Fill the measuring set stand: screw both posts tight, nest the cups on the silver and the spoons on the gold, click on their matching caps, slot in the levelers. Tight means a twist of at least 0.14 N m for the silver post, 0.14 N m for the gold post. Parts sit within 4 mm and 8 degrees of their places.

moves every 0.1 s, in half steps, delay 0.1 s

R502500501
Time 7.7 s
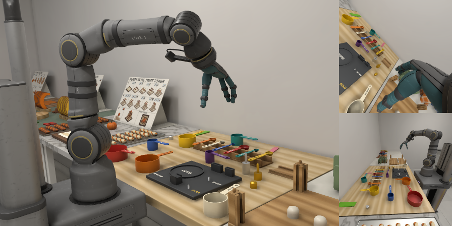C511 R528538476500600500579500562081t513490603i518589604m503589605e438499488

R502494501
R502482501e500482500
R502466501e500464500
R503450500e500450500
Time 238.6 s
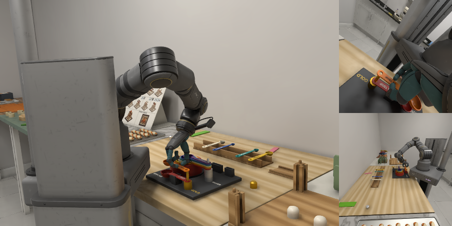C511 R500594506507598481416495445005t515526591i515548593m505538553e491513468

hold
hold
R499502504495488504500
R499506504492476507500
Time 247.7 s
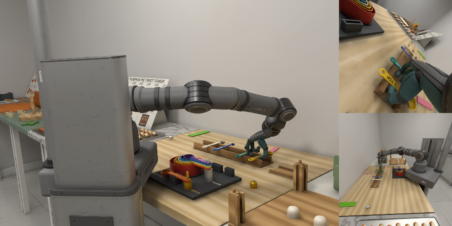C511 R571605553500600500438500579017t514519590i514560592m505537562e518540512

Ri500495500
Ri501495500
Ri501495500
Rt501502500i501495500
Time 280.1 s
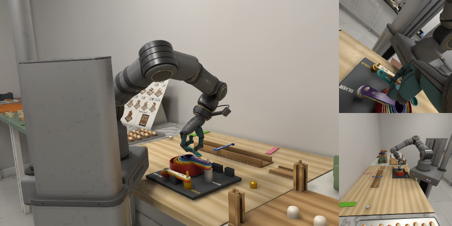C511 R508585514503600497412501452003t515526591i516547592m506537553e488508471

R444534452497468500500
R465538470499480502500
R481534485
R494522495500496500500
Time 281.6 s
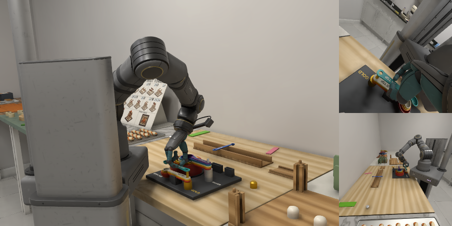C511 R500594507511599488421501439003t515526591i516547592m506537553e486507470

hold
hold
hold
R500502500
R500504500500498500500
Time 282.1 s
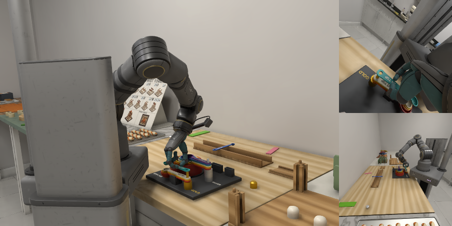C511 R500594507511599487421501439003t515526591i516547592m506537553e487507471

R500508500
R499510502
hold
hold
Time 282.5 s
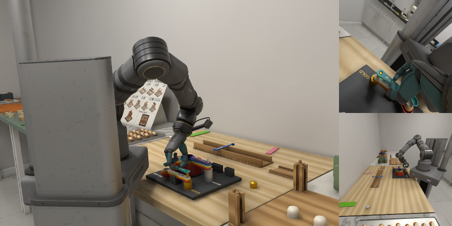C511 R500595506511599487422501438003t515526591i516547592m506537553e487508471

R502500501
hold
hold
R500506503501500498500
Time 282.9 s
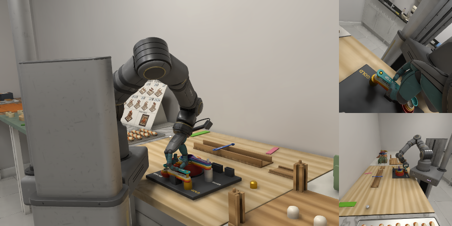C511 R500596506512599487422501438003t515526591i516547592m506537553e487508471

R500512503
R500516503
R500514503500502500500
R500512503
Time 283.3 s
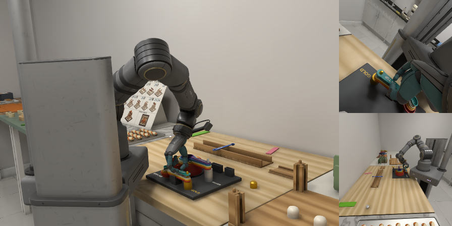C511 R500598507512599488422502438003t515526591i516547592m506537553e488509471

R500508503t501504498i501496498
Rt500502499i500499499
Rt500499500i500501500
Rt500498500i500502500
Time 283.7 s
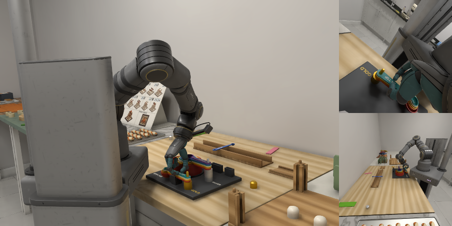C511 R500599507512599488421502439003t515526591i516547592m506537553e489509471

Rt500497500i500502500
Rt499495500i499507500m500500503
Rt499494500i499509499m500500505
Rt499498500m500499506
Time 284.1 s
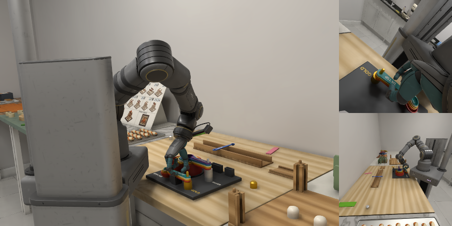C511 R500599507512599488421502439011t515521591i515554592m506537556e489509471

Ri499504500m500500505
Rm500500504
R500498500
R500488500
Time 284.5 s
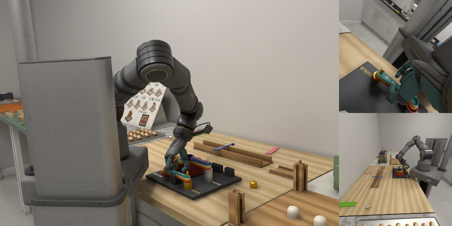C511 R500599507512599488421502439013t514521591i514557592m506537561e489509471

R499474502m499500501e488492493
R500460503
R499454502m500500501
R499466502
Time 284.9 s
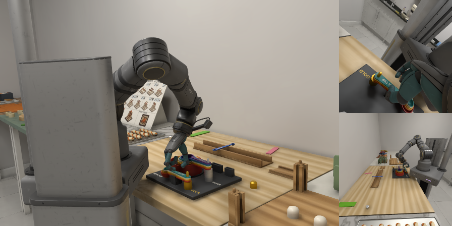C511 R500593507512599488421502439013t514521591i514557592m505537562e486507470

hold
hold
hold
R513492523500508500500t500497500i500502500
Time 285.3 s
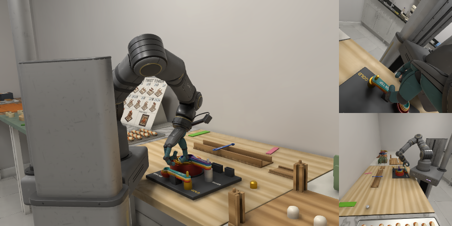C511 R500591507512599488421502439013t514521591i514557592m505537562e485505470

R527486546502516501500i500503500
R543480576503530502500
R552478593503542502500
R561480610505556504500e560534556
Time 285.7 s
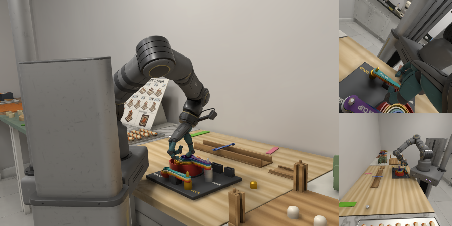C511 R506588518509599487412502453017t514519591i514560592m505537562e492508476

R565484621508566503500e560542559
R569490627509574502500e555546560
R571496628509580502500e548544559
R572506629510584500500e540544559
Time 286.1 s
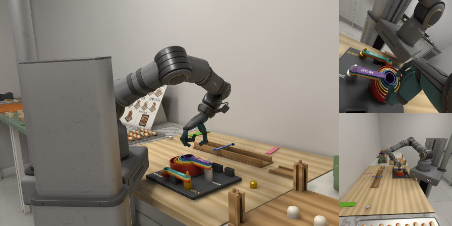C511 R518586540501599489400501496018t514519591i514560592m505537563e502516488

R571514628510584497500e533542556
R569524627510582497500
R567530625509578495500
R565536621509572495500
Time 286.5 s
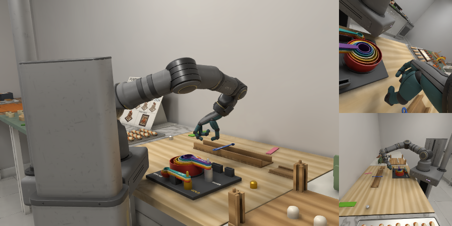C511 R530589564497600495411500546018t514518591i514560592m505537563e508523499

R563540615508564493500
R555542598506552495500
R546538581504540495500
R534530561504528495500
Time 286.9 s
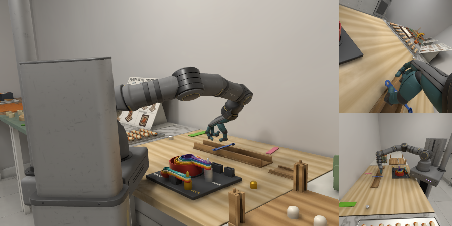C511 R541597583498600498432500573018t514518591i514560592m505537563e510531511

R523522543504518495500
R513512523
R505506509501504498500
hold
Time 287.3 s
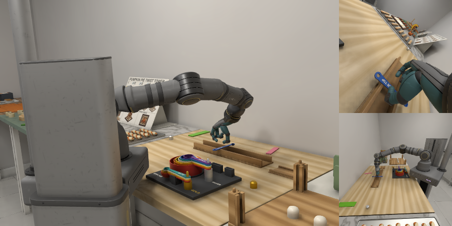C511 R544599588500600500438500578018t514518591i514560592m505537563e510533515

hold
hold
R500508500
R498516499
R498522499
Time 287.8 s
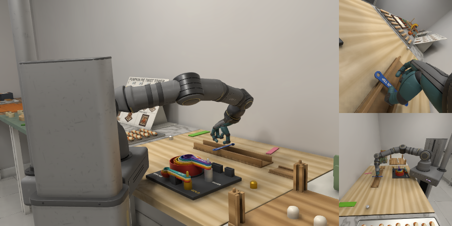C511 R544601588500600500438500579018t514518591i514560592m505537563e511534515

R500520500
R499516502
R499512502
R499508502
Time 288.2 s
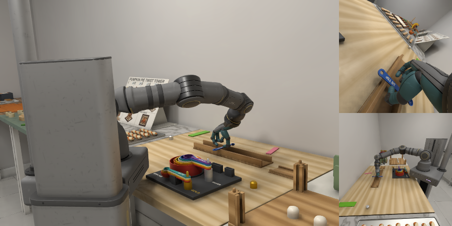C511 R544604588500600500438500579018t514518591i514560592m505537563e511536515

hold
hold
Rt500503500i500497500
Rt500505500i500495500
Ri500495500
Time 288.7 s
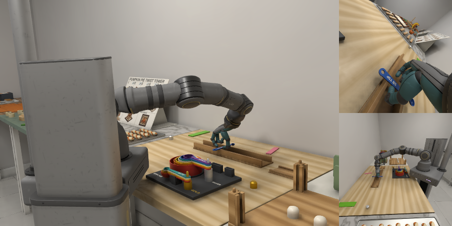C511 R544605588500600500438500579016t514520591i514559592m505537563e511536515

Ri501495500
Ri501494500
Rt501502500i501495500
Rt501502500i501495500
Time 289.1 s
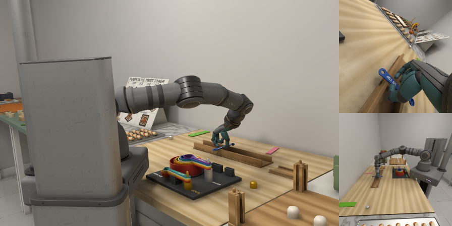C511 R544605588500600500438500579008t514524591i515552592m505537563e511536515

Rt500503500i500495500
Rt500503500i500495500
Rt500503499i501495499
Rt500500499i500498499
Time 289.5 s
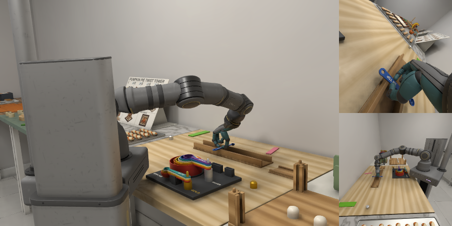C511 R544605588500600500438500579003t515526591i515547593m506537562e511536515

R500500500t500502498i501496497m500500498
Rt500503498m500500497
Rt501505498i501495498
Rt501506498m500500497
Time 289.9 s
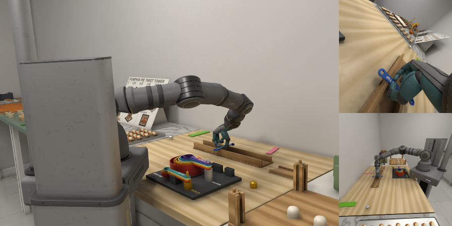C511 R544605588500600500438500579003t515526591i516546592m506537560e511536515

Rm500500497
hold
Rm500500497
hold
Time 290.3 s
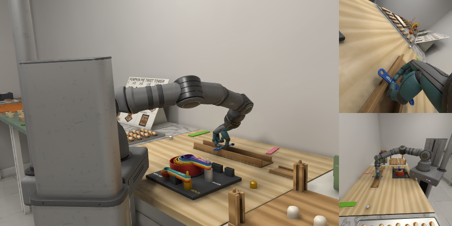C511 R544605588500600500438500579003t515526591i516546592m506537556e511536515

R499494502
R499488502m500500498
R499478502
R500474500
R500468500i501495497m500501498
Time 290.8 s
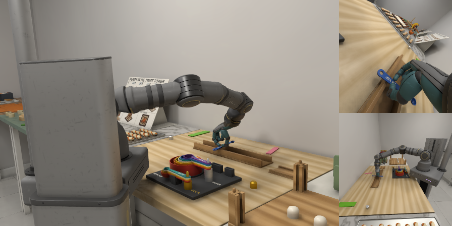C511 R544602588500600500438500579003t515526591i516546592m506537554e511534515

R500468500e499490492
R499476502
hold
hold
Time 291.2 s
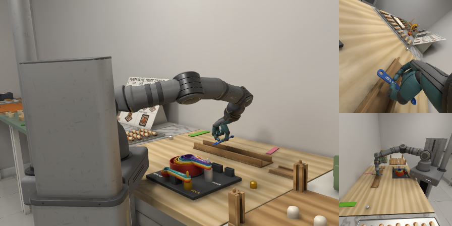C511 R544597588500600500438500579004t515526591i516546592m506538552e511533514

hold
R489488481500494500500
R477474457500484500500
R463458431499472502500
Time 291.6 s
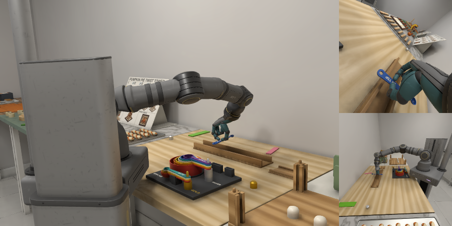C511 R543596586500600500436500577004t515526591i516546592m506538552e510530511

R453452413498460503500
R441450396498448503500
R435452384495436504500
R431458376495426504500e476464433
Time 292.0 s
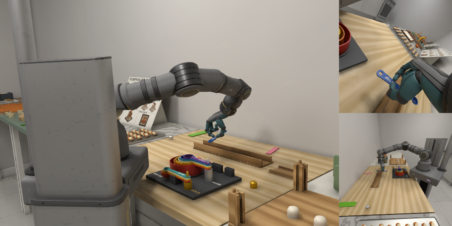C511 R534588570500600499418500558003t515526591i516546592m506538552e507522498

R430468375494422505500
R430482375494420505500
R430492375492418504500
R428504374493418502500
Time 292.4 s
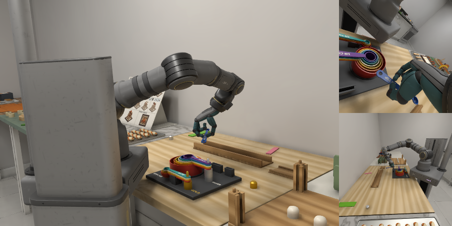C511 R521583547500600496401501513003t515526591i516546592m506538552e502515486

R429514372493420502500e455474437
R430526375493426502500e452480435
R434534383493434499500e449484438
R441538399494446501500
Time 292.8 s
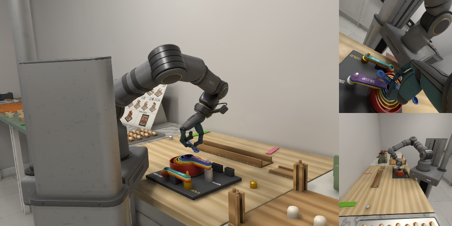C511 R509586523503600493406500465003t515526591i516546592m506538552e493511475

R452536418494458501500
R466530439497472500500
R476522459497482500500
R487512477
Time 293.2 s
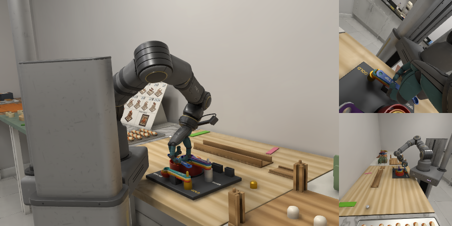C511 R501592508505600492418500443003t515526591i516546592m506538552e486509468

hold
R498500499
hold
hold
R500500503492500491500
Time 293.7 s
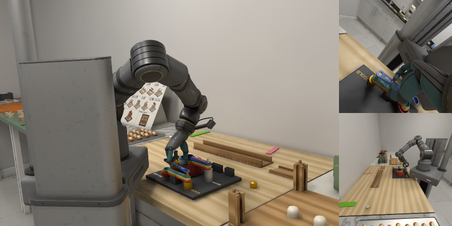C511 R499593506505600492419499441003t515526591i516546592m506538552e486509468

R499502504483498482500
R499504504484498485500
hold
hold
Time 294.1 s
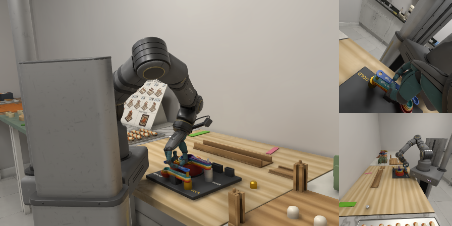C511 R500594506513598484420501440003t515526591i516546592m506538552e487507471

hold
R500502503
R500506503500498497500
R500510503
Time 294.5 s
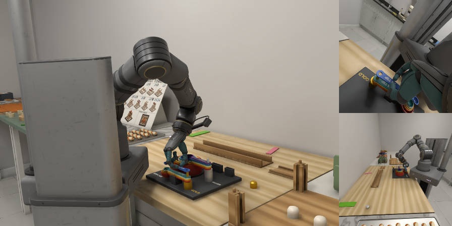C511 R500594506514598484420501440003t515526591i516546592m506538552e488507471

R500510503
R499508502
hold
hold
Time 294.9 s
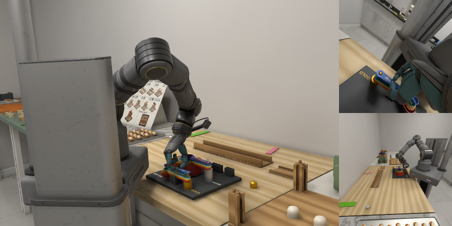C511 R500596506515598484420502440003t515526591i516546592m506538552e488508472

hold
R502502501500500503500
R502506501500502503500
R502510501
R500510503
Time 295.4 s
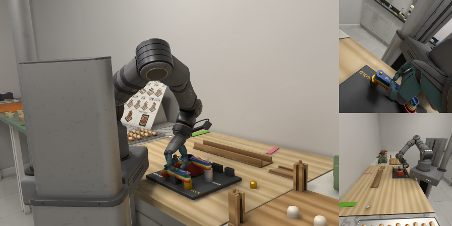C511 R500597506513598484420501440003t515526591i516546592m506538552e489509472

R500510503
Rt501504499i500496498
R500504500t500501499i500499499
Rt500499500i500501500
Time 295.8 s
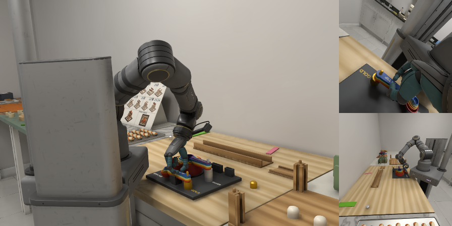C511 R500598506513598484420501440004t515526591i516546592m506538552e490509472

Ri500502500
R500500503499500502500t500498500i500503500
Rt499494500i499509500m500499504
Ri499509500m500498506
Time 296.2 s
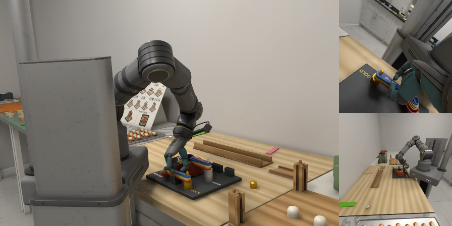C511 R500599506513598483420500440008t515523591i516550592m506537553e490510472

Rt500498500m500499507
Rm500500505
Rt500501500m500501504
R500496500
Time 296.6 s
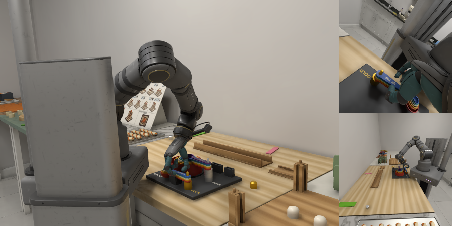C511 R500599506513598483420500440013t515521591i515557592m506537561e490510472

R500486500e492498494
R500474503
R500460503
R500456503
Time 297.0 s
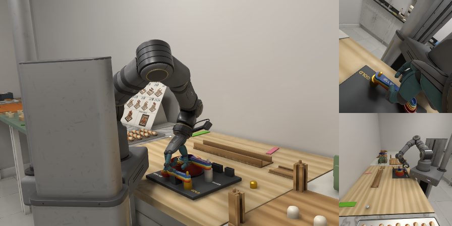C511 R500594506513598483420500440013t514521591i515557592m506537562e488508471

R499468502
R499484502
hold
hold
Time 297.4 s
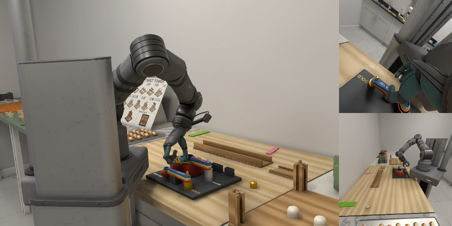C511 R500590506513598483420500440013t514521591i515557592m506537562e486506471

R502500501
Ri499500500
Rt500498503i499503504m499499504
Rt500490510i499513511m499503519
Rt500478513i501525512m498522536
Rt500474509i502525507m498544537
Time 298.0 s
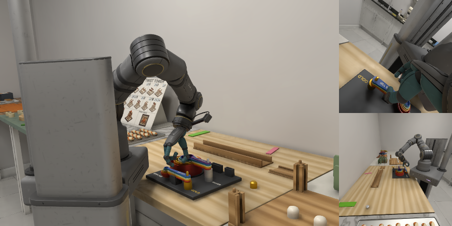C511 R500590506513598483420500440032t514511601i513571603m504540582e486506471

Rt499479503i504518501m499545523
Rm500533507
Rt499495499m501517500
Rm500507500
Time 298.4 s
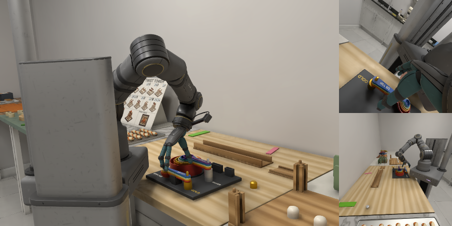C511 R500590506513598483420500440081t513491604i517589604m503587605e486506471

hold
R499492507500502500500t499508501i500496501m500494500
R498478522500506500500t500514501i500490501m500488500
R499466544500516500500t500515501i500488501m500488500
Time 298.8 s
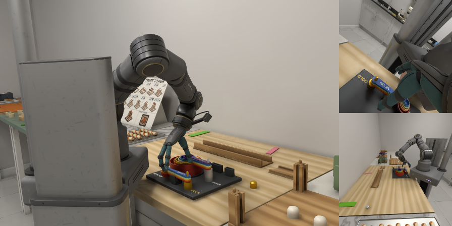C511 R500589508512598483419500441074t513497604i517584605m503583605e486505472

R498468574502530501500t500512500i500488500m500488500
R499478603503546502500t500512500i500489500m500488500e545514543
R498490627504560501500t500506500i500489500m500488500e555524553
R497496642504572501500t500506500i500491500m500495500e554526557
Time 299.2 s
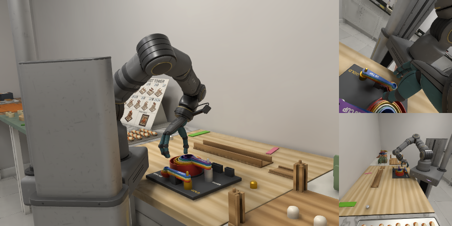C511 R499584524508598482407501464045t513511605i517569606m503568605e493507479

R495500650507582501500t500504500i500495500m500495500e546524555
R495500653507590501500t500501500i500499500m500499500e536520548
R495500650508596499500t500505499i500497499m500497499
R495500648508598499500t500499500i500499500m500499500
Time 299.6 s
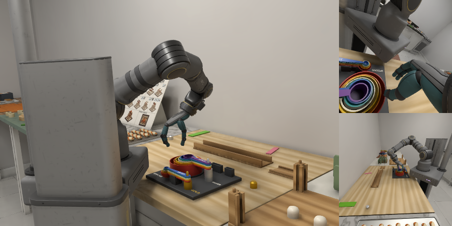C511 R498584551498599484402501518037t513515604i517564605m503564605e500510489

R494500645510600497500t500504500i500497500m500498500
R496500643508600496500t500499500i501500500m500499500
R495500640509600495500
R495502640508600493500t500499500i500501500
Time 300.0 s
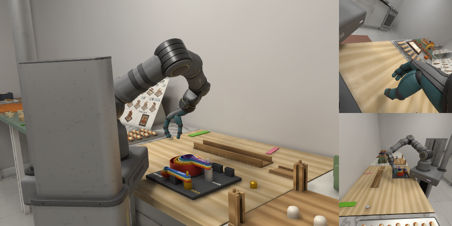C511 R496584578492599491431501572034t513516604i518562605m503563605e500507496

R494502639506602492500
R495504638505598494500
R494506629503592492500
R496506623503584492500
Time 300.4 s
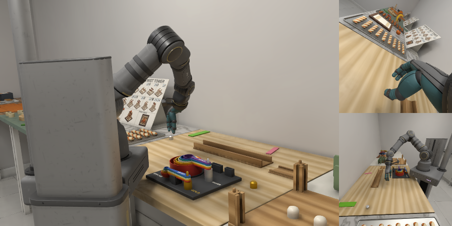C511 R495585603492600496485502599035t513516604i517563605m503563605e493496514

R496504613505576491500e404454631
R496502603505566491500e399474621
R497502596503560492500e394490615
R497504599501558493500e388508616
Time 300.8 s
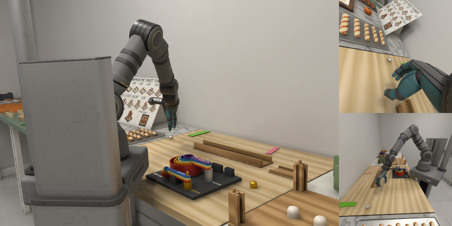C511 R494587622495600500528502596035t513516604i517563605m503563605e476491537

R498508607501560493500e390532617
R498514614499562492500e396558615
R498522620499560492500
R495532618499556492500
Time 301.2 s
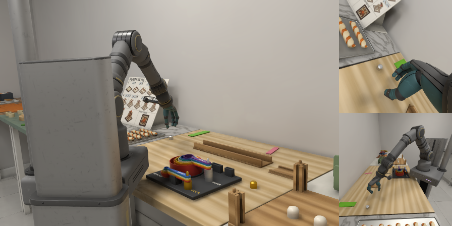C511 R493590642497600500562502578035t513516604i517563605m503563605e459500557

R495540595501542493500
R496546568501530496500
R499542540501516496500
R501536521500508497500
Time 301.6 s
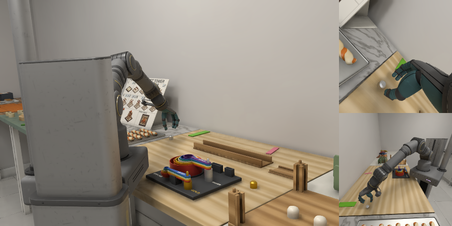C511 R492597656499600500578501563035t513516604i517563605m503563605e454518569

R501522508501504498500
hold
R502502501
hold
